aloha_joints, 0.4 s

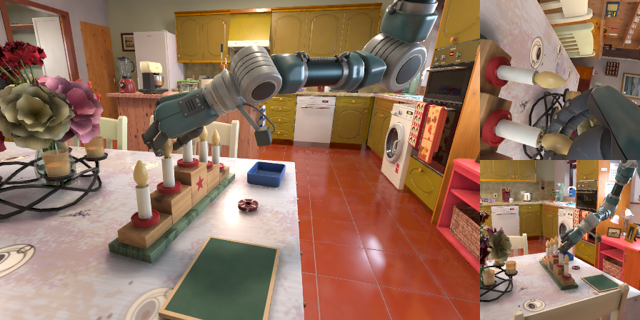R joints -2 29 -30 104 -20 -41 -11, 517 -180 170, 56 -54 -64, 69 73 -1, 19, tips 16 29 125, 24 62 125, 6 63 126, -10 43 56, -22 42 51. Torso joints 915. Base. Camera 314 284 297, 12 -95 -30, -99 -13 2
[-0.027, 0.504, -0.522, 1.807, -0.348, -0.717, -0.184, 0.19, 0.016, 0.029, 0.125, 0.024, 0.062, 0.125, 0.006, 0.063, 0.126, -0.010, 0.043, 0.056, -0.022, 0.042, 0.051, 0.915, 0.000, 0.000, 0.000]

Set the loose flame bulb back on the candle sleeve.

[-0.031, 0.498, -0.516, 1.806, -0.355, -0.716, -0.177, 0.23, 0.016, 0.027, 0.125, 0.024, 0.063, 0.125, 0.006, 0.065, 0.126, -0.010, 0.042, 0.056, -0.021, 0.042, 0.051, 0.915, 0.000, 0.000, 0.000]
